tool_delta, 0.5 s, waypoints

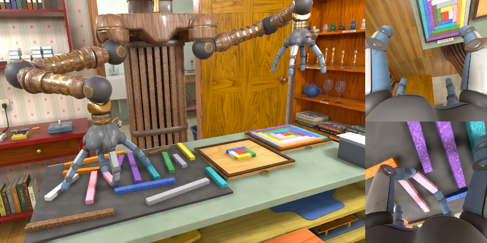R -256 390 764, 0 100 0, 55 0 -83, 78, tips 0 -48 179, 135 0 166, 0 49 179, -135 0 166. L 533 121 1233, 0 100 0, -59 0 -81, 195, tips 0 110 179, 110 0 179, 0 -110 179, -110 0 179. Camera 418, -1 27 96, 100 4 0

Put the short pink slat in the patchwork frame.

R507502470500500500485t500505499i492500505m500494498r508500505 L500500500
